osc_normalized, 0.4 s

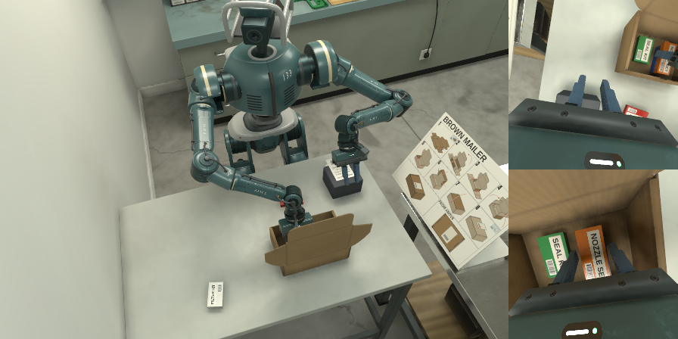R 555 -38 38, 38 -1 -93, 1 -100 1, 58. L 420 201 159, 44 0 -90, 1 -100 0, 28. Base. Camera 1217 -277 1284, -64 11 -76, 25 96 -8

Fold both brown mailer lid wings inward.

[-0.139, -0.001, 0.441, 0.003, -0.003, -0.013, -0.06, 0.150, 0.030, 0.079, -0.401, 0.165, 0.516, 0.01, 0.000, 0.000, 0.000]
